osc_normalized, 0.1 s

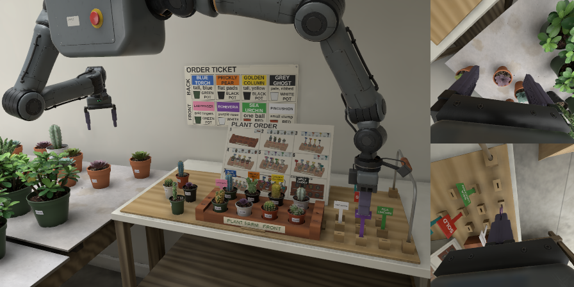R 224 -689 119, 0 0 -100, -99 -17 0, 1. L 213 347 272, 0 0 -100, -82 58 0, 94. Base. Camera -712 -786 567, 82 51 -27, 52 -85 -3

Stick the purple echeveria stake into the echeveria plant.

[0.000, 0.007, 0.108, 0.000, 0.000, 0.000, 1.00, 0.000, 0.000, 0.000, 0.000, 0.000, 0.000, -1.00, 0.000, 0.000, 0.000]
